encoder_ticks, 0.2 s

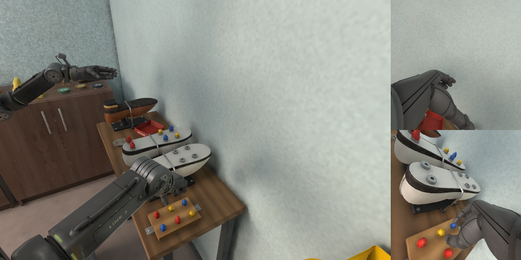R joints -3 61 -5 109 66 -56 -9, 459 -354 81, 0 0 -100, 90 44 0, 16, tips 13 19 104, 13 59 105, 5 36 62, -8 34 56, -18 33 49. L joints -4 38 4 134 38 -37 96, 497 201 301, 51 -85 -9, -86 -52 2, 81, tips 13 10 103, 18 -89 104, 3 -89 105, -11 -90 102, -24 -88 86. Torso joints 752. Base. Camera 238 -736 592, 53 66 -53, 79 -61 3
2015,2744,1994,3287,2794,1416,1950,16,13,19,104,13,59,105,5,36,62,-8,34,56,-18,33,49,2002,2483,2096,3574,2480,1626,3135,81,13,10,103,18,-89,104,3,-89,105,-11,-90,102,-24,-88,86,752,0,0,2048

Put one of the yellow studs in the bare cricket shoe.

2015,2744,1995,3288,2793,1416,1950,5,13,20,104,13,58,105,5,36,63,-8,34,55,-18,33,50,2002,2483,2097,3574,2481,1627,3135,81,13,10,103,18,-89,104,3,-89,105,-11,-90,102,-24,-88,86,752,0,0,2048
